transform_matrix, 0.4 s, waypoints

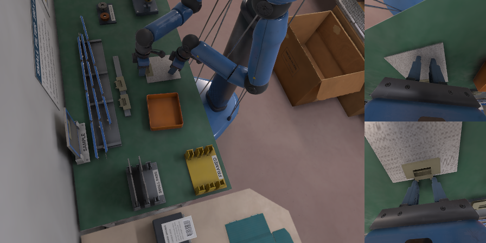R 410 -40 14, 9 -1 -100, 12 99 0, 35. L 262 3 21, 23 -16 -96, 57 82 0, 24. Base. Camera 600 696 1082, -24 -35 -90, -93 35 12
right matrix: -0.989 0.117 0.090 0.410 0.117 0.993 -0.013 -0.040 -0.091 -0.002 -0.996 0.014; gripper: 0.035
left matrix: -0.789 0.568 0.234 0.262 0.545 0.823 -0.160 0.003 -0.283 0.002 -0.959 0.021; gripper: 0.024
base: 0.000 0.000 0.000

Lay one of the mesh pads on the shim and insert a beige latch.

right matrix: -0.989 0.117 0.089 0.407 0.116 0.993 -0.014 -0.040 -0.090 -0.004 -0.996 0.014; gripper: 0.028
left matrix: -0.791 0.566 0.232 0.262 0.544 0.824 -0.157 0.003 -0.280 0.002 -0.960 0.019
